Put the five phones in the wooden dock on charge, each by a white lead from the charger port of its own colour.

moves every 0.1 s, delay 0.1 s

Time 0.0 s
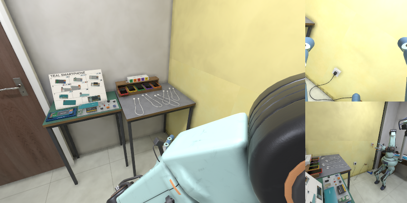C529 R531588333574507567568500426142t500418647i571541647m429541647e531513269 E480530

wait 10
R501500500
R503501500501502503500
R507503501502505507500
R512506501504507511500
R516508501506510516500
R519509501509514521500
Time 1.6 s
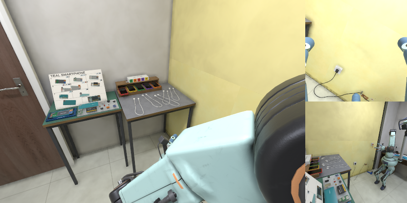C529 R535590333578514561560512421142t500418647i571541647m429541647e534513269 E480530

R521511501512518525500
R522512500515522528500
R522512499518525531500
R520512500522529534500
R516510502526533535500
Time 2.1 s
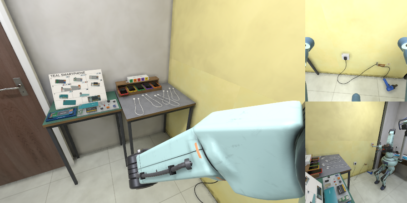C529 R547598332582543537508555417142t500418647i571541647m429541647e541511264 E480530

R511507505530536536500
R506503506532538534500
R501499505532540532500
R495497504530541529500
R491497503529543527500
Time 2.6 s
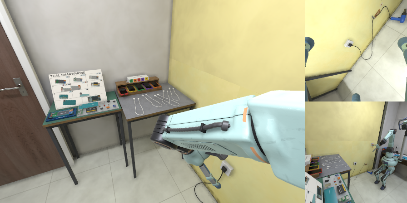C529 R550601335561577519425564485142t500418647i571541647m429541647e547509255 E480530

R488496503527544525500
R486493504526546526500
R485491506524546526500
R484488508522548527500
R483486509520548527500
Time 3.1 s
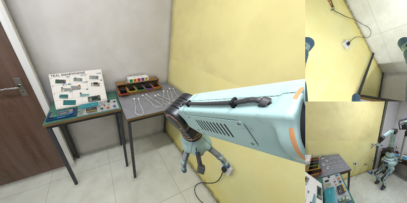C529 R542597337535592519433509574142t500418647i571541647m429541647e548508248 E480530

R483482511519549527500
R485480512517548527500
R486477514515547528500
R487475514513545529500
R488474514511543528500
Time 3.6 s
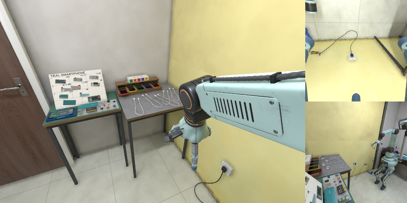C529 R533586344507595531525468591142t500418647i571541647m429541647e548508241 E480530

R489472514510541528500
R491472513508537527500
R493472512507534527500
R494474511506531525500
R495474510505527523500
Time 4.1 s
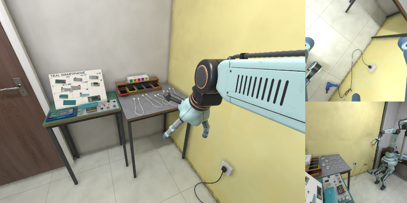C529 R527571352487587548590490542142t500418647i571541647m429541647e547508235 E480530

R496476509504524521500
R497479508503521519500
R498481506502517517500
R498484505502513514500
R499488503502510511500
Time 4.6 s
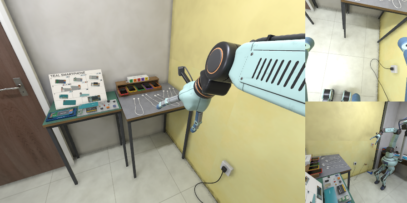C529 R525558357479577560597524503142t500418647i571541647m429541647e546509232 E480530

R500492502501507507500
R500496501500504504500
hold
hold
hold
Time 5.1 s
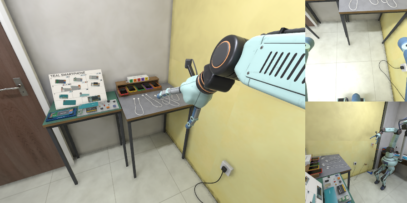C529 R525555358477574563594533495142t500418647i571541647m429541647e546509231 E480530

B501500500
B506498500
B513496500
B520495501
B526493501
B531491501
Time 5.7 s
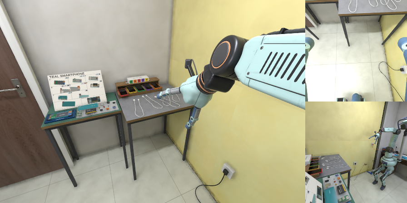C529 R525555358477574563594533495142t500418647i571541647m429541647e546509231 E480530

R500500501 B537489501
B543488502
B548487502
B553485502
B556484502
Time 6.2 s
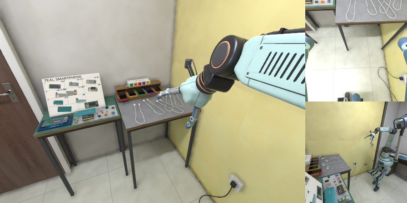C529 R525555358477574563594533495142t500418647i571541647m429541647e546509231 E480530

B560483502
B564482502
B566482502
B567482502
B567481502
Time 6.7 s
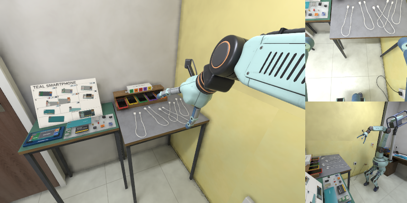C530 R525555358477575563594533495142t500418647i571541647m429541647e546509231 E480530

B568481503
B568481503
B568481502
B565482502
B563482502
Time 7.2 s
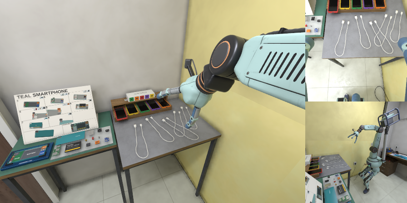C530 R525555358477575563594533495142t500418647i571541647m429541647e546509231 E480530

B561483502
B559484502
B556485502
B551486502
B546487502
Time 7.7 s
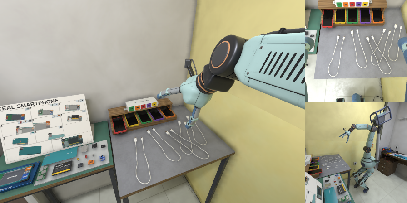C530 R525555358477575563594533495142t500418647i571541647m429541647e546509231 E480530

B541488502
B536490501
B529492501
B523493501
B517495500
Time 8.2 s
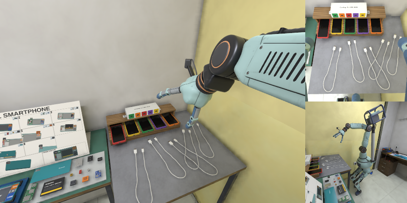C530 R525555358477575563594533495142t500418647i571541647m429541647e546509231 E480530

B510497500
B504499500
hold
hold
hold
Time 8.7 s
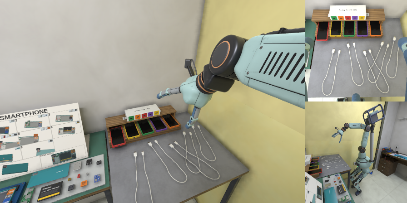C529 R525555358477574563594533495142t500418647i571541647m429541647e546509231 E480530

hold
E499508
E496530
E493554
E492566
E493556
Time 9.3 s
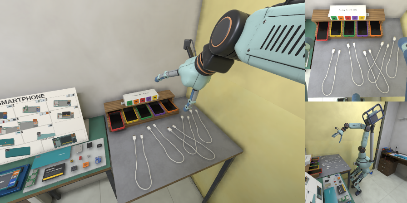C540 R522552361476574562594533497142t500418647i571541647m429541647e546506235 E478540

hold
hold
hold
hold
hold
hold
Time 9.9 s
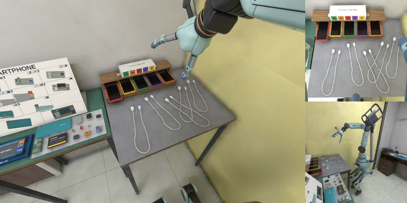C547 R519550363475574562594533499142t500418647i571541647m429541647e546504237 E478547

hold
R493509503500496496500t500512500i490494500m510494500
R484519506499492492500
R475531510498488487500t500511500i491495500m509495500
R469540512497484484500t500507499i491495499m509495499
R465544513497481483500t500506500i491495500m509495500
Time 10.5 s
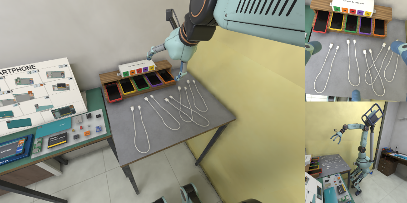C547 R509563367479580555598516515121t500432647i559534647m441534647e548503249 E478547

R464544513497480483500t500505500i491495500m509495500
R463545514496480483500t500506500i490494500m510494500
R464545514496480484500t500507500i490494500m510494500
R465544514496479485500t500508500i490494500m510494500
R467541512496480487500t500508500i490494499m510494499
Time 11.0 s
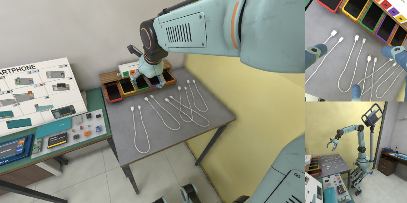C547 R490588374487590542585488551091t500442647i545526647m455526647e539507274 E478547

R473534510496484490500t500508500i490494495m510494495
R481524507497489493500t500508500i490494491m510494491
R491512503499494497500t500508500i489494487m511494487
Rt500511495i490494490m510494490
R501500500500500500500t500512491i490495494m510495494
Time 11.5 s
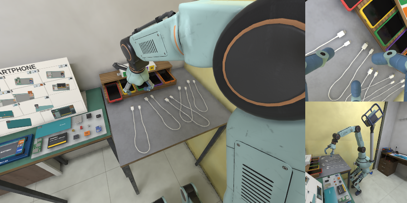C547 R481599377491593537573481566057t500455646i528516634m472516634e532511285 E478547

R500500500t500512489i491495498m509495498
Rt500513490i489494499m511494499
Rt500510494i494496500m506496500
R500501500t500507497i496497500m504497500
R500506500t500505499i497498500m503498500e500506500
